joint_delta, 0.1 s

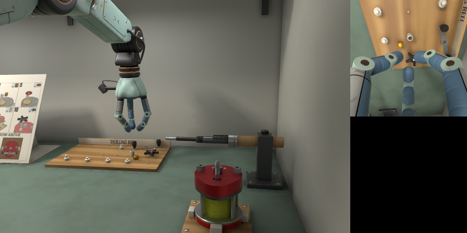R joints -12 56 44 -2 69 28, 658 145 109, 4 1 -100, 96 -27 4, 20, tips 0 -18 146, 15 9 146, -15 9 146. Torso joints 248. Base. Camera -31 -373 309, 86 47 -20, 47 -88 -3

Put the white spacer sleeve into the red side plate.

R495570412501539480501t500500500i500500500m500500500 B500500500
